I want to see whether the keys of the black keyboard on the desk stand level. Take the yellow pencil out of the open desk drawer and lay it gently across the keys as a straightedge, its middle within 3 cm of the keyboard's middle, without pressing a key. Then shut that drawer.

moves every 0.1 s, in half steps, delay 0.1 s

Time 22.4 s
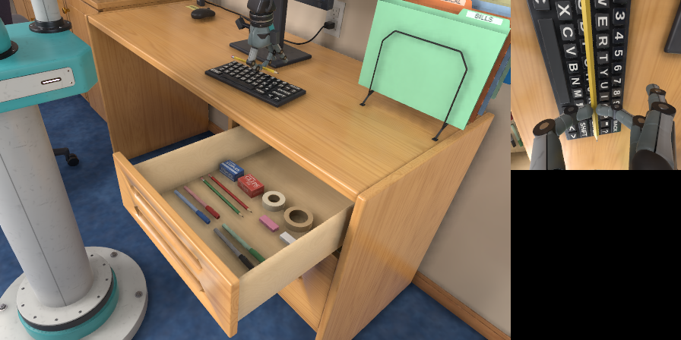C538 R511601496508599509567488573003t500489607i519570619m500506609r481576617

hold
R500502500
R502512498
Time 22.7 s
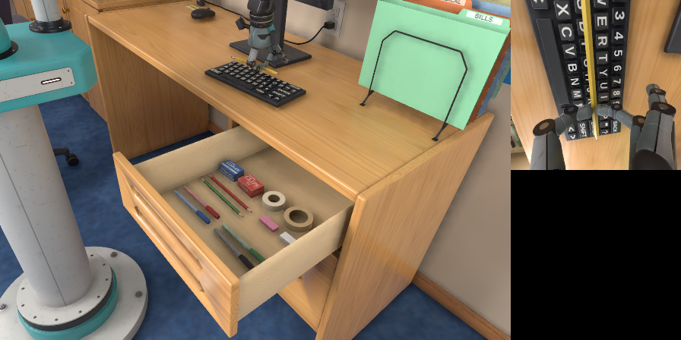C538 R511602496508599509567488573003t500489607i519570619m500506609r481576617

R502522496498502500500
R502524494498502502500
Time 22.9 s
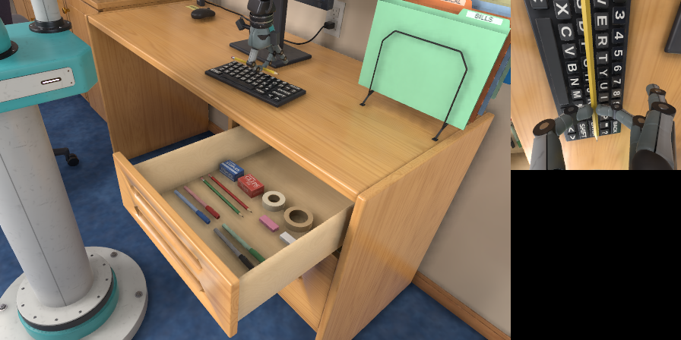C538 R511603495508599509567488573003t500489607i519570619m500506609r481576617

R502520496
R502518498
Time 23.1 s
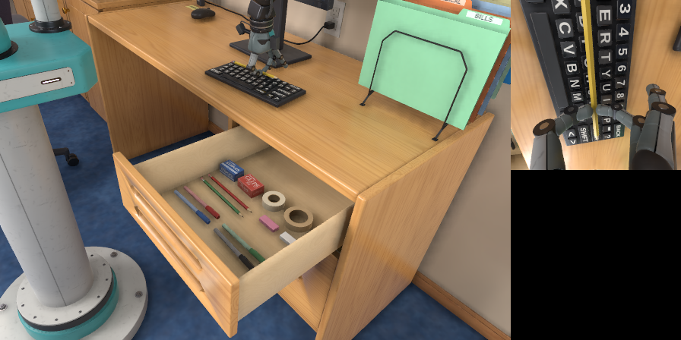C538 R511606495507599508568489572003t500489607i519570619m500506609r481576617

R502514500
R502510500
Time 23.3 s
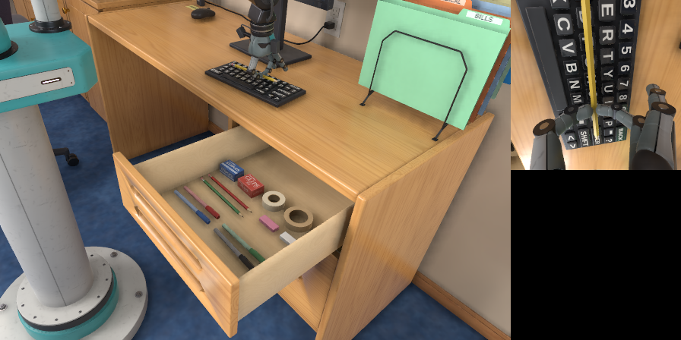C538 R511608495507599508568489572003t500489607i519570619m500506609r481576617

R500510498
R500510500
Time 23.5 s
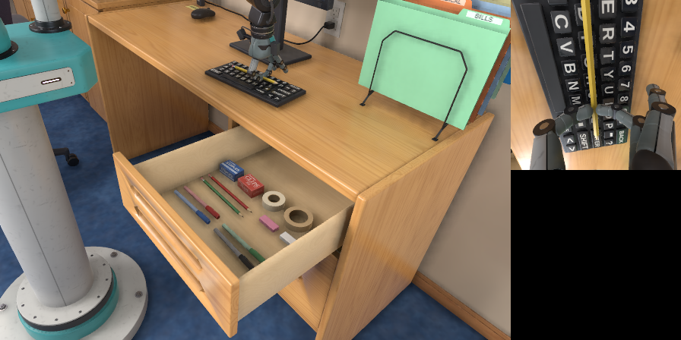C538 R511609495507599508568489572003t500489607i519570619m500506609r481576617

R500508500
R500504500
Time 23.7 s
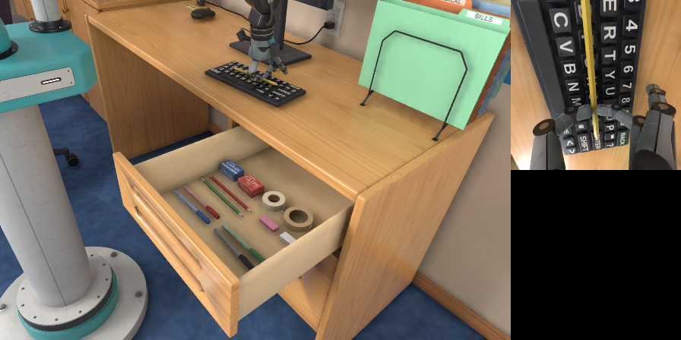C538 R511610495507599508568489572003t500489607i519570619m500506609r481576617

hold
hold
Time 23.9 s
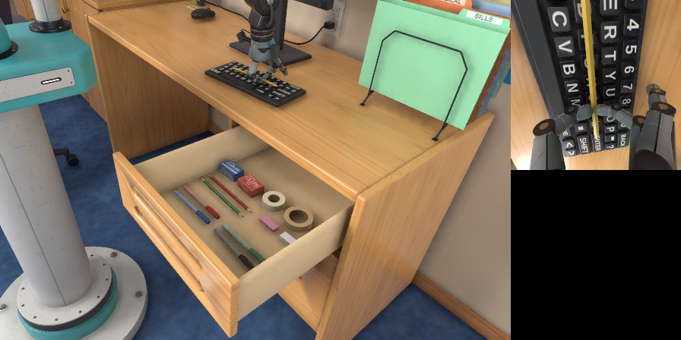C538 R511610494507599508568489572003t500489607i519570619m500506609r481576617

Rt500502498m500497498
Rt500501500m500499500
Rt500499500m500501500r500501500
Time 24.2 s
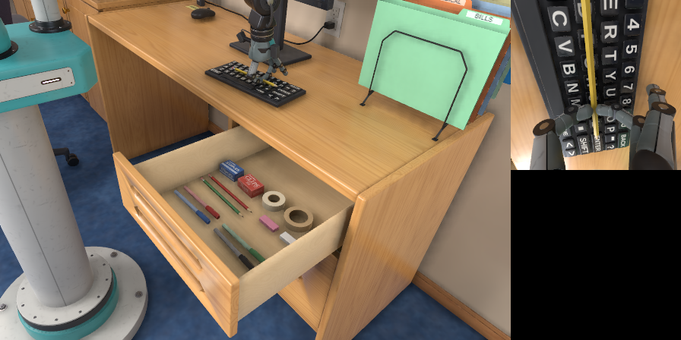C538 R511610494507599508568489572003t500489607i519570619m500507609r481576617

hold
Rt500499500
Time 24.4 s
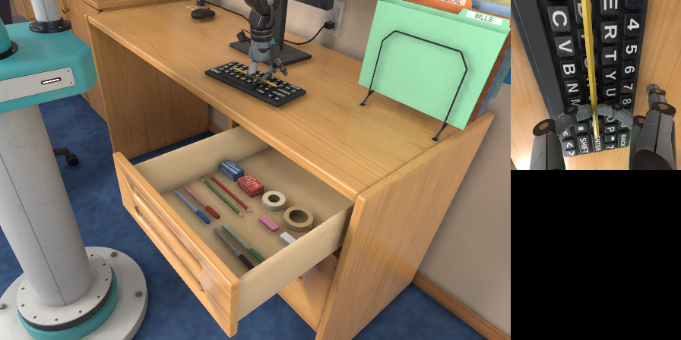C538 R511610494507599508568489572005t500488608i519570619m500508610r481576617

Rt500498500m500501500
Rt500496500m500503500r500499501
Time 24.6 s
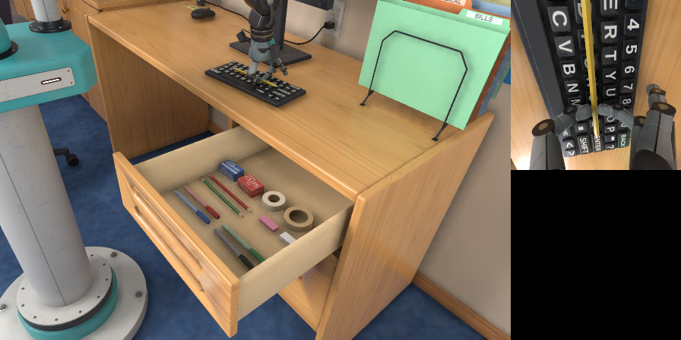C538 R511610494507599508568489572006t500488608i519570619m500508610r481576617

Rt500495500m500504500r500500501
Rt500497500i500505497m500505500r500503498
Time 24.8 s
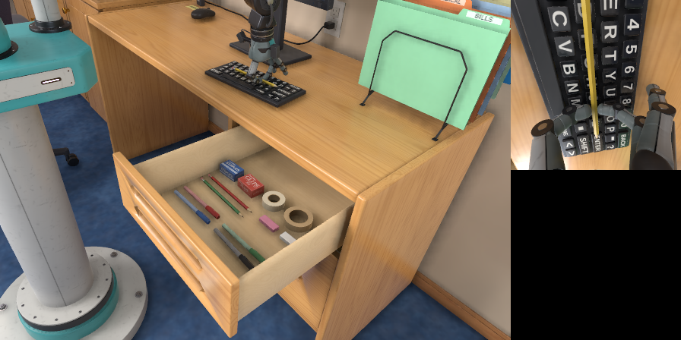C538 R511610494507599508568489572009t500486608i519570619m500509610r481576616

Rt500500499i500510494r500506495
Rt500501500i500512492r500504497
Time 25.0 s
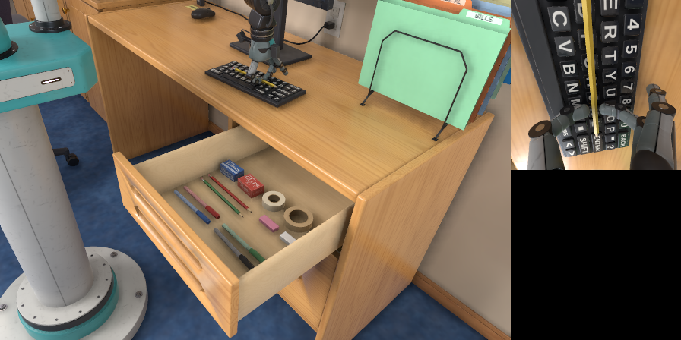C538 R511610494507599508568489572014t500484608i519573618m500512610r481577616

Ri500510493m500500499r500503497
Ri500507495r500504497
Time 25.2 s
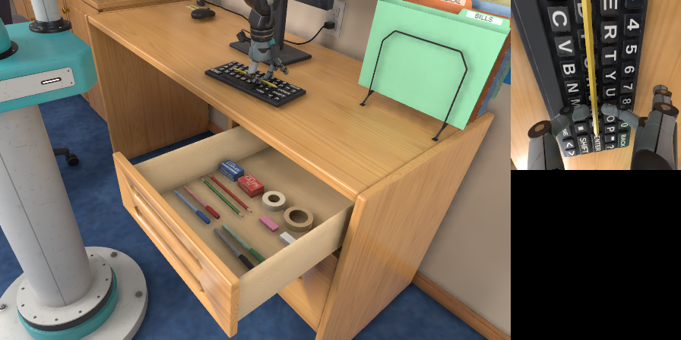C538 R511610494507599508568489572014t500484607i519580613m500513610r481579615

Rt500501500
Ri500502498
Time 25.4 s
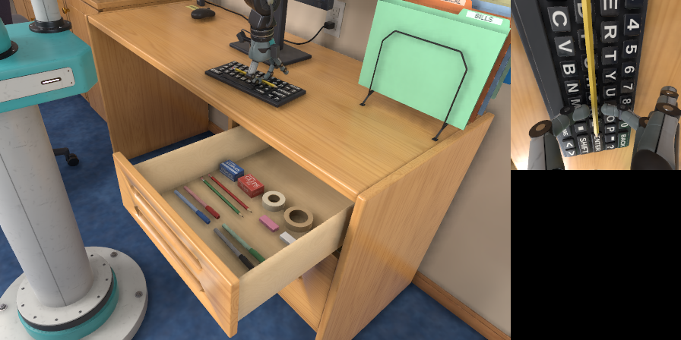C538 R511610494507599508568489572014t500485608i519585610m500513609r481579614

R500498500r500503497
R498488498r500503497
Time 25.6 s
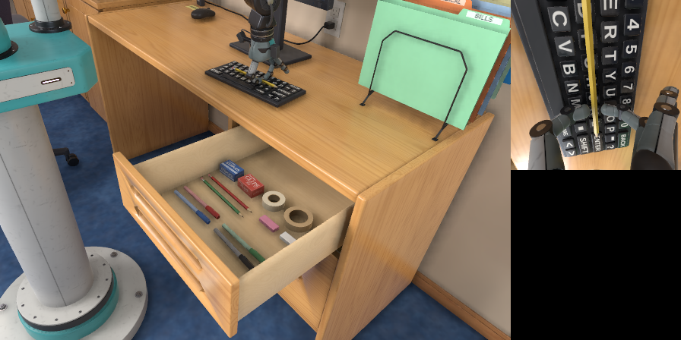C538 R511610494507599508568489572013t500485608i519584610m500513609r481582612

R498474498i500503497r500503497
R494462496
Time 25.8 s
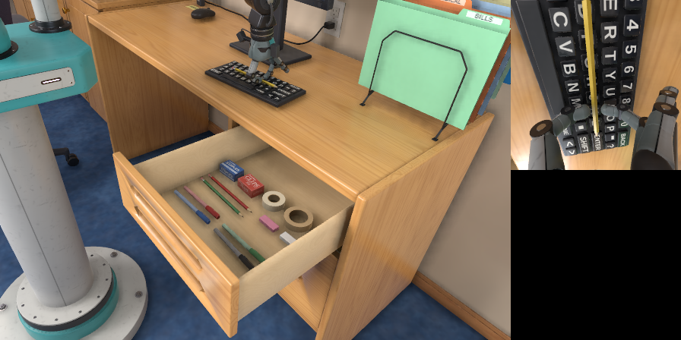C538 R511608494507599508568489572013t500485608i519584610m500513609r481581613

R487454491498502500500r500504497
R476450473
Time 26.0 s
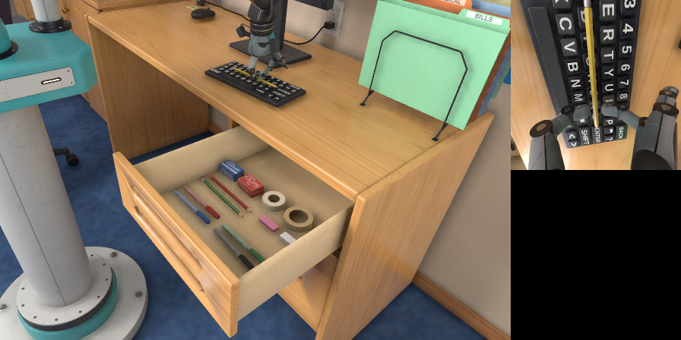C538 R510604494508599508568489572013t500485608i519584610m500513609r481581613

R467456454i500502498
R460476428r500503497
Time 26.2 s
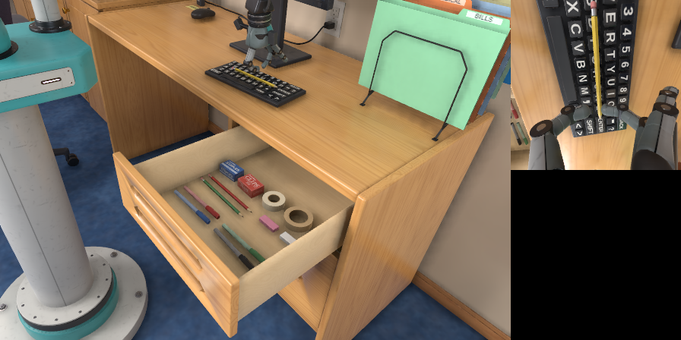C538 R507598490508599507569489572013t500485608i519584610m500513609r481583611

R455498413500502502500r500503497
R452510403
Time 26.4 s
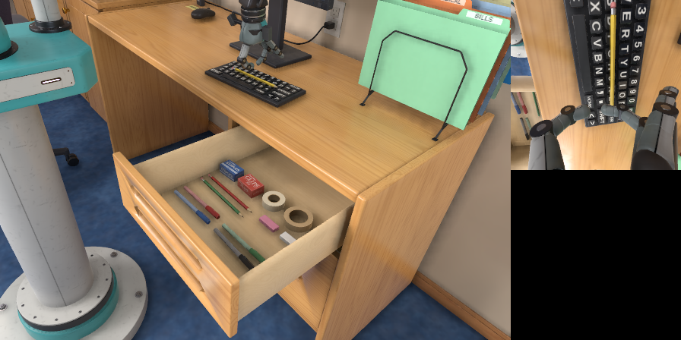C538 R503597482508599508569489572013t500485608i519584610m500513609r481584611

R452512401500502500500i500503497r500502498
R452514403498502500500
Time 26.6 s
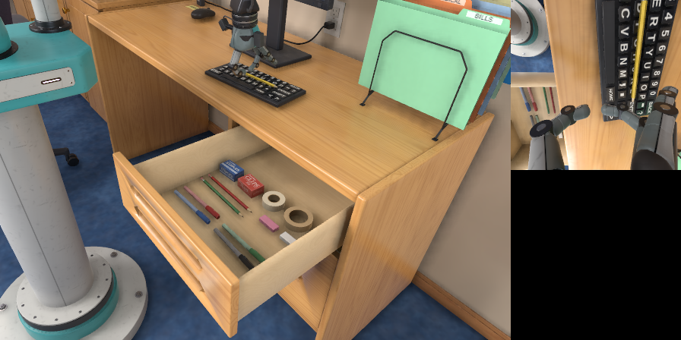C538 R498598471507599508570489571013t500485608i519584611m500513609r481583611

R452514403498504500500i500502498
R452514401r500502498
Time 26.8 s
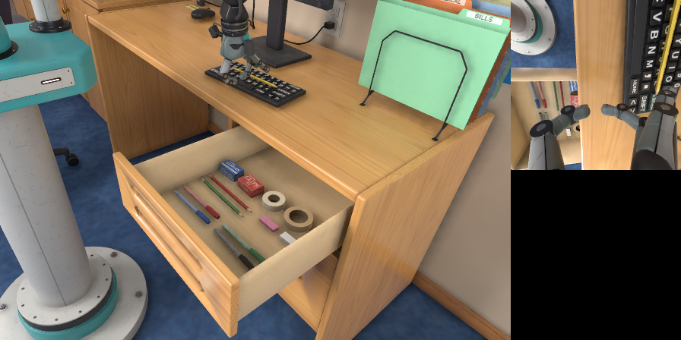C538 R492599461508599507570490571013t500485608i519584610m500513609r481583611

R454514403500502502500
R452512401500502502500
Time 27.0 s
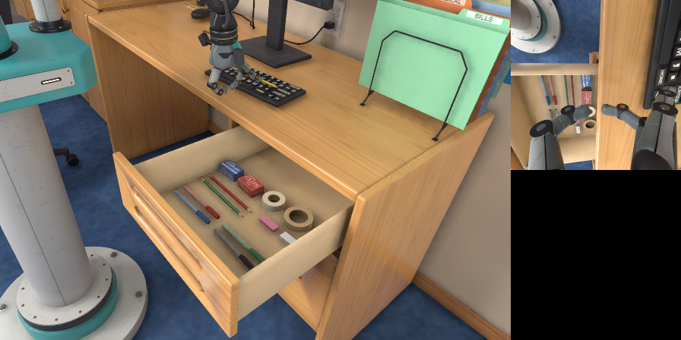C538 R487601450508599507571489570013t500485608i519583611m500513609r481582612

R452512403498502500500i500502498r500502498
R452514403498502500500r500504496
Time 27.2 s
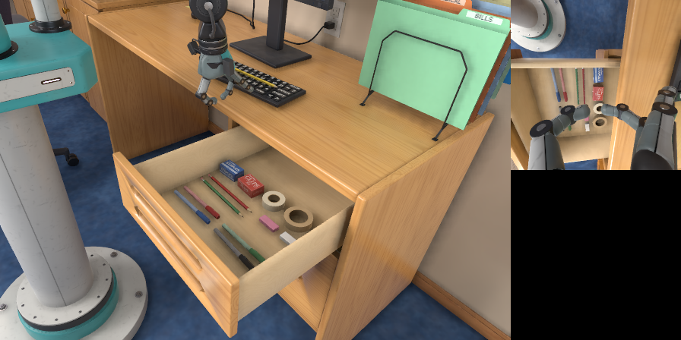C538 R482602440507599507571490569013t500485608i519583611m500513609r481582612

R452514401
R454512403500504502500i500502498
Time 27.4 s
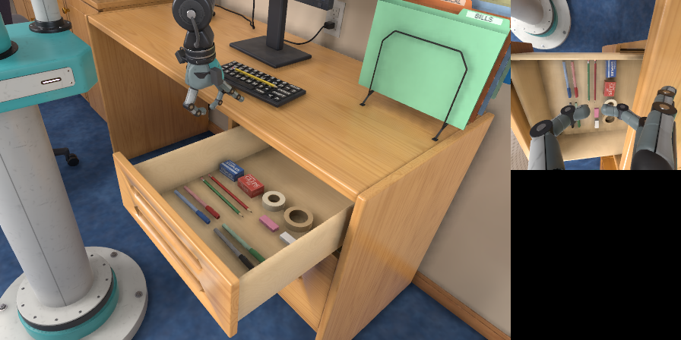C538 R477603429507599507572490569013t500485608i519583612m500513609r481582612

R452512403
R452514403498502500500i500502498
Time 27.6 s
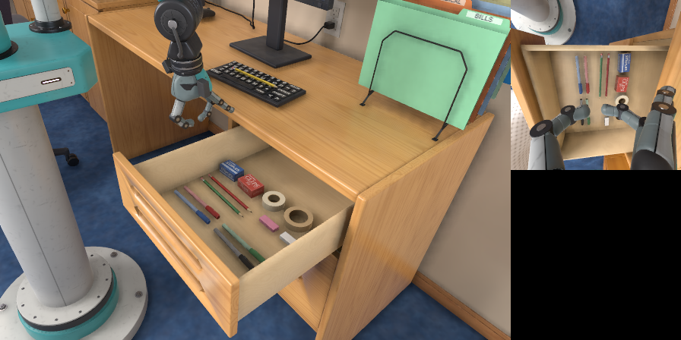C538 R472605419507600507573490568013t500485608i519582612m500513609r481582612

R454514403498502500500i500502498
R452512401i500502498
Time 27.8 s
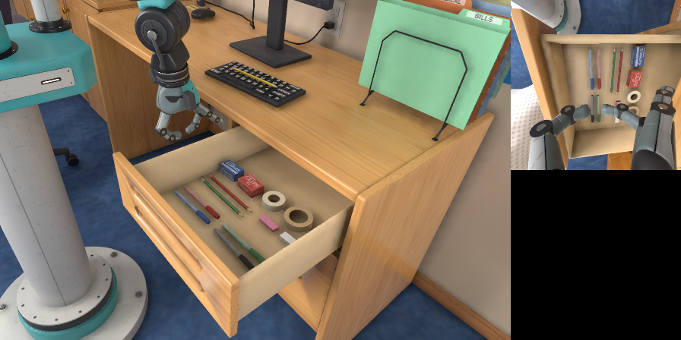C538 R466606408507600507573490567013t500485608i519581613m500513609r481582612

R452512403500502500500i500502498
R450514401498504500500
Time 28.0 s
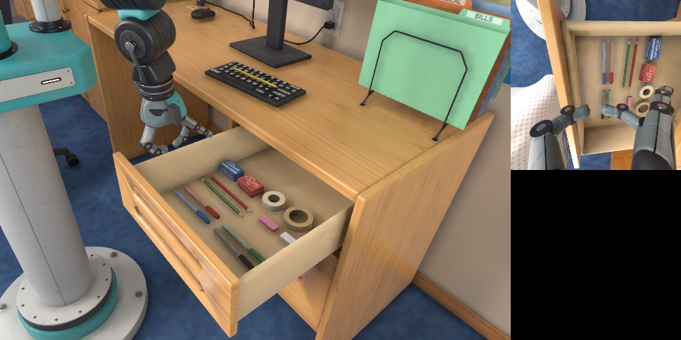C538 R461607398507600507574490567013t500485608i519581613m500513609r481582612

R452514401i500504497
R454512403498502502500
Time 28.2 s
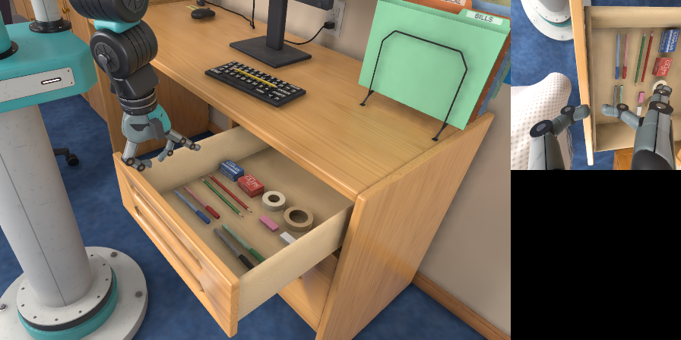C538 R456609387507600506575490566013t500485608i519580614m500513609r481582612

R452514401500502502500
R452520405500504500500i500503497
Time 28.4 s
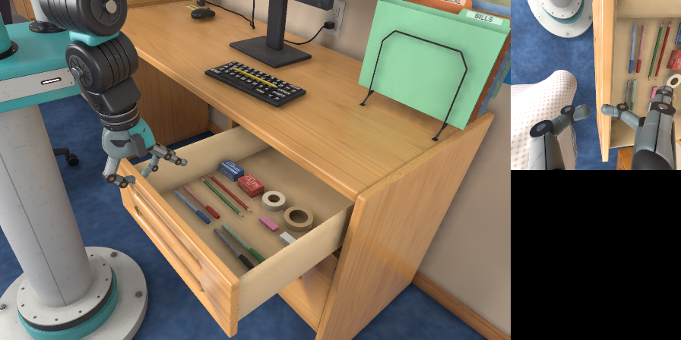C538 R451610377507600506575491565013t500485608i519583612m500513609r481582612

R457528410i500503497
R470544436i500503497
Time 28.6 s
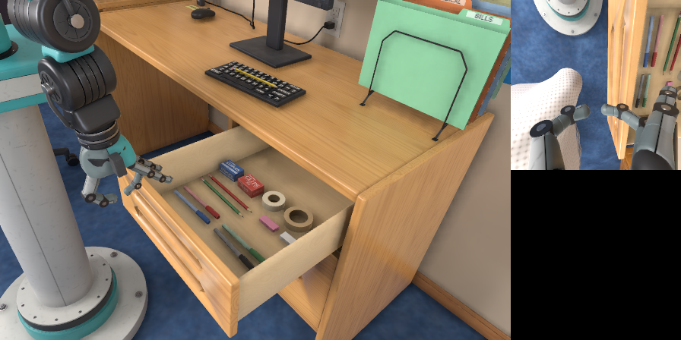C538 R446613367507600506576490564013t500485608i519583611m500513609r481582612

R482564461500500500500
R495576484502500498500
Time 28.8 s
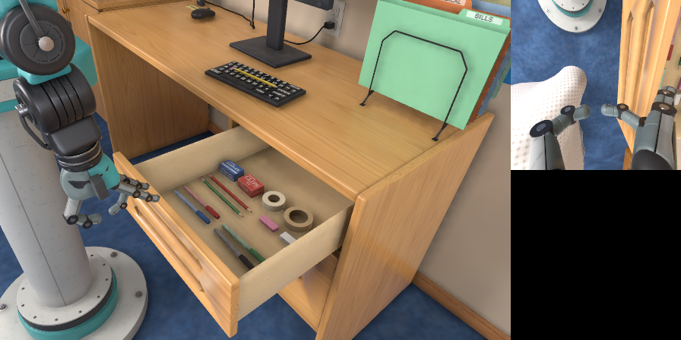C538 R443618361507600506576490564013t500485608i519583611m500513609r481582612

R500578496
R502572502502500498500
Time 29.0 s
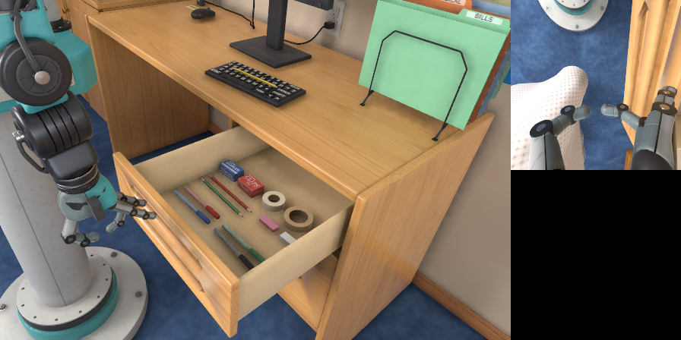C538 R442627360508599507576489564013t500485608i519583611m500513609r481582612

R502560504
R502536502500502498500
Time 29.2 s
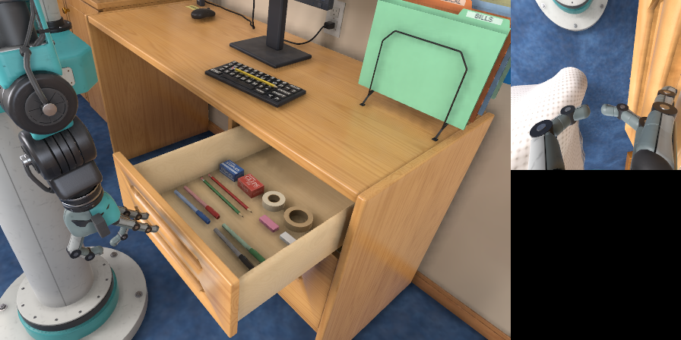C538 R443634360509599508576488564013t500485608i519583611m500513609r481582612

hold
hold
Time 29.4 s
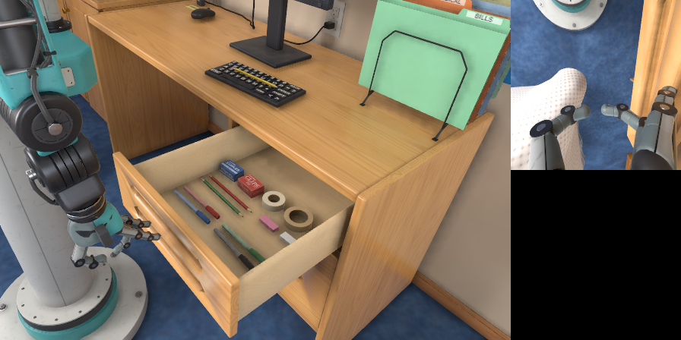C538 R443637360509599508576488564013t500485608i519583611m500513609r481582612

hold
R511502509502500498500
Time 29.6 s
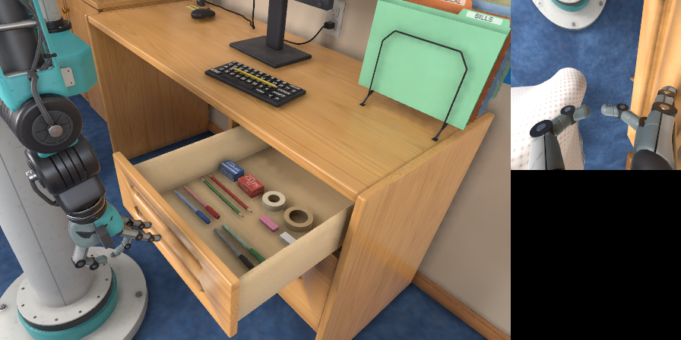C538 R443637360509599508576488563013t500485608i519583611m500513609r481582612

R521502519
R525502523502500498500
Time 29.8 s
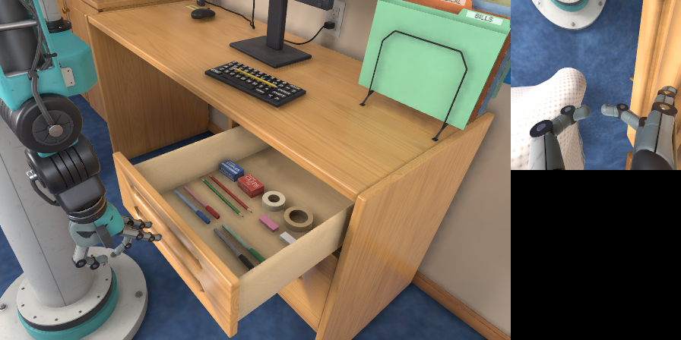C538 R444637361510599509576487563013t500485608i519583611m500513609r481582612

R527502522504498496500
R534504526504500496500
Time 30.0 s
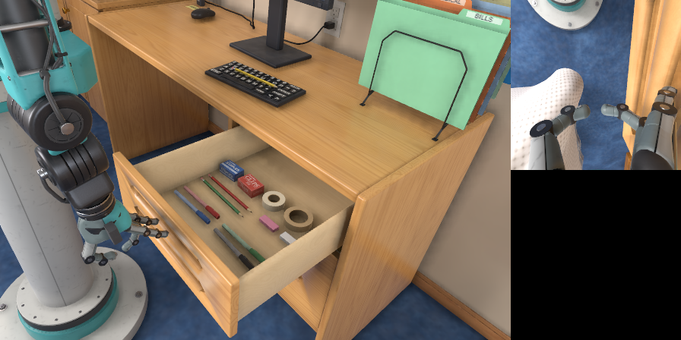C538 R447637364511599509576486563013t500485608i519583611m500513609r481582612

R540504534504500494500
R555506545506500492500i500503497
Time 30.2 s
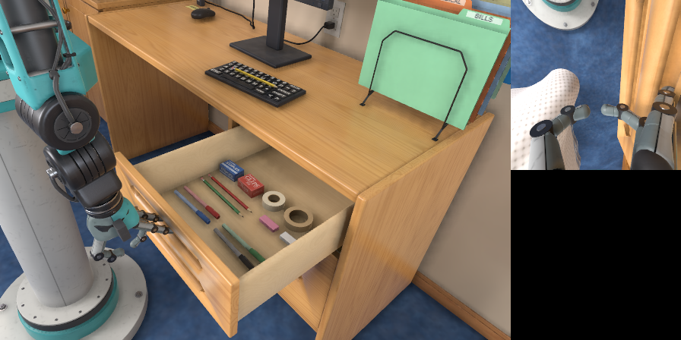C538 R451638367513599511576483563013t500485608i519581613m500513609r481581613

R565508556506500494500r500506495
R574508562506500494500i500505495r500507494
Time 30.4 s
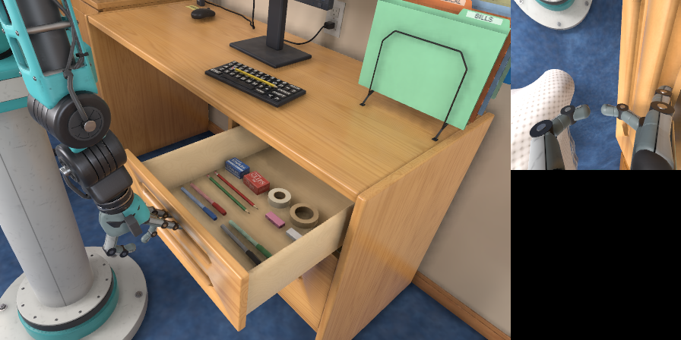C538 R457638371516598513575480563013t500485608i519580613m500513609r481580613

R576508564508500492500i500506495r500508493
R578508565508498492500i500504497r500509491
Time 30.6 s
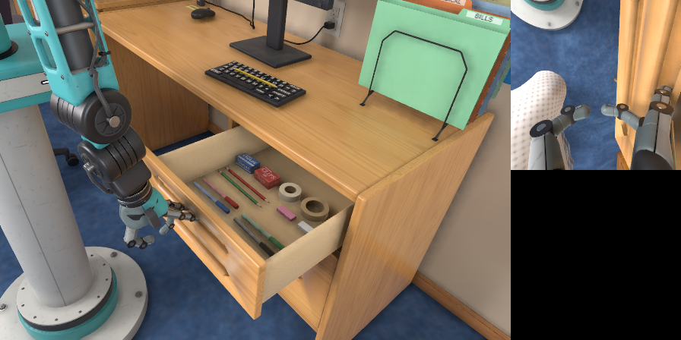C538 R464639378518597515575476562013t500485608i519581613m500513609r481581613

R576508566508498492500i500504496
R576506566508500492500i500504496r500509491
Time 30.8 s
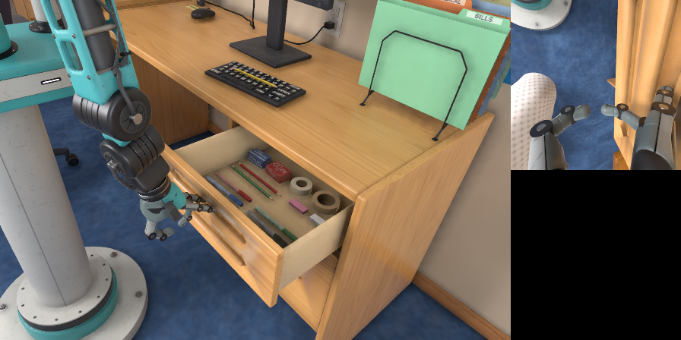C538 R472640384521596518574473562013t500485608i519582612m500513609r481582612

R576506566507500490500i500503497
R578506565507498490500i500506495r500509491
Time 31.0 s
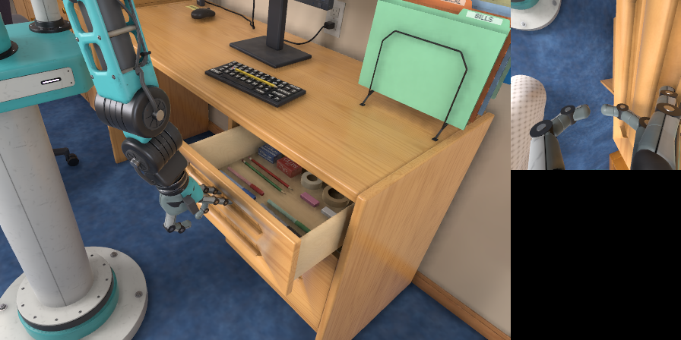C538 R480641391524595520573469560013t500485608i519582612m500513609r481582612

R576506564507498490500r500509490
R574504562508498492500i500507494r500509490
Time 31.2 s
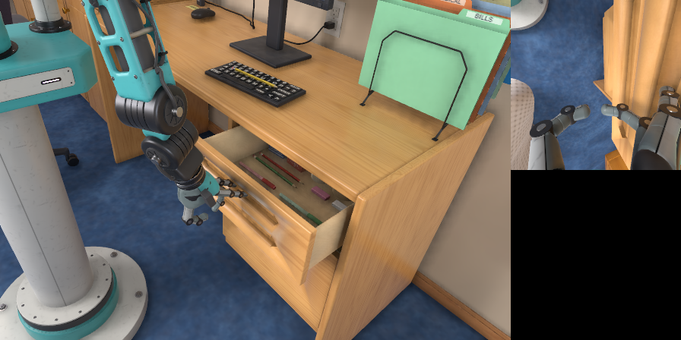C538 R488642397527594523572465560013t500485608i519582612m500513609r481583612

R570504560506500492500i500507493r500509490
R555502547504500492500i500507493r500509490
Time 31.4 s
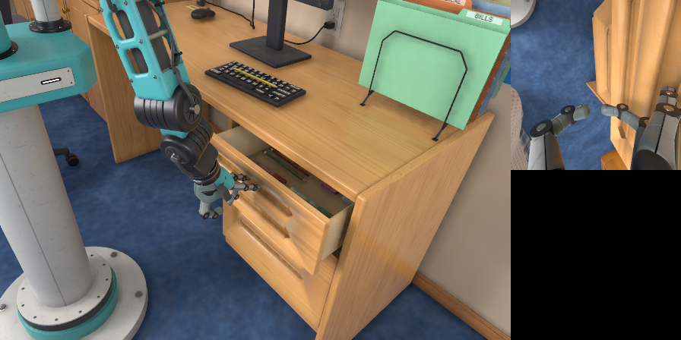C538 R495643404529592525571461559013t500485608i519583611m500513609r481584611

R542500538504498494500i500508492r500508490
R532500528i500505495r500504494
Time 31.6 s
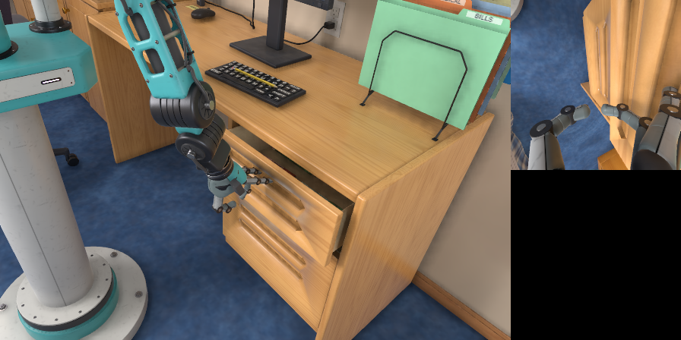C538 R500643408532591526570459558013t500485608i519585609m500513609r481586609

R528498524r500505494
R525498521i500505495r500504494
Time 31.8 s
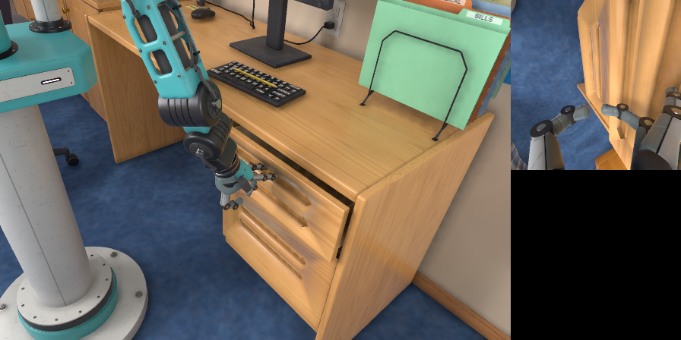C538 R503643411532591527570458558013t500485608i519586608m500513609r481586608

R523498519r500504493
R523498519i500506495r500504493
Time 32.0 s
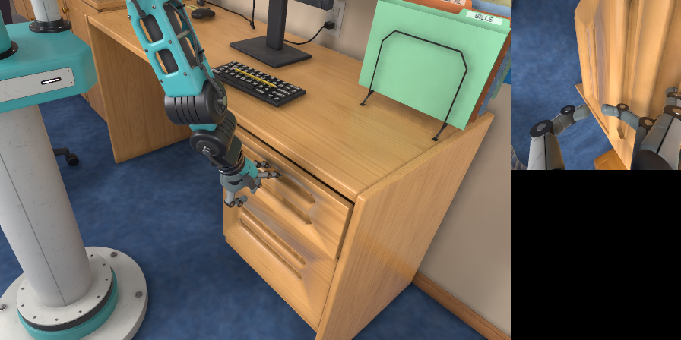C538 R505643413532591527569458558013t500485608i519586608m500513609r481586609

R521498517i500505496r500505493
Rr500505492
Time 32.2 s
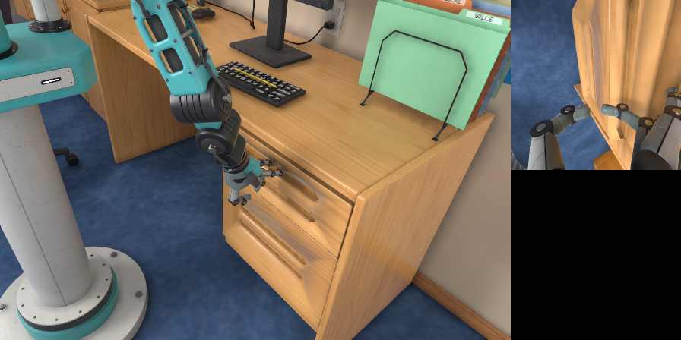C538 R507643414532591527569458559013t500485608i519586608m500513609r481586608

R510498507i500506494r500506492
Rr500506491
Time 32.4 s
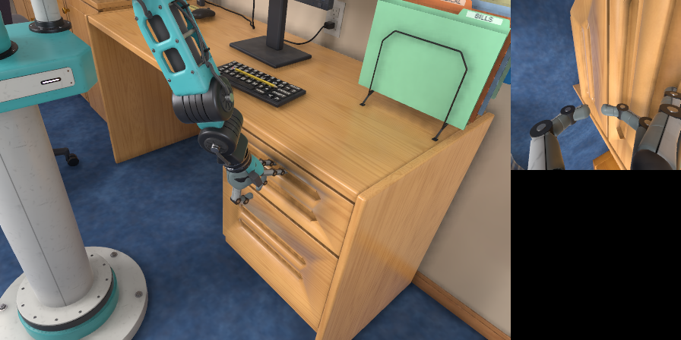C538 R508643414533590528569457558013t500485608i519585609m500513609r481585609

Rr500507490
R506498504t500498500m500502500r500508489
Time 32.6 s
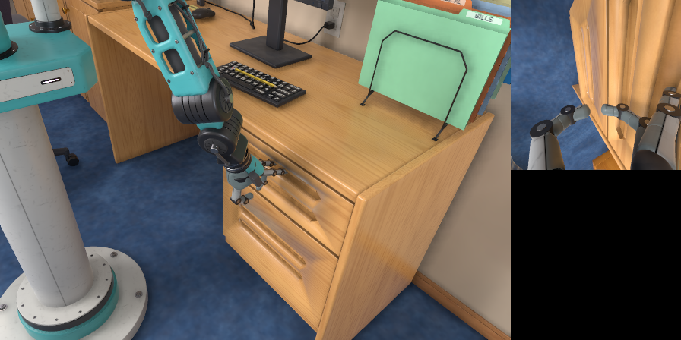C538 R508643414533590528569457558013t500485608i519585609m500513609r481585609

R494498492t500495500i500506494m500506500r500508488
R477498479t500491501m500509500r500509488
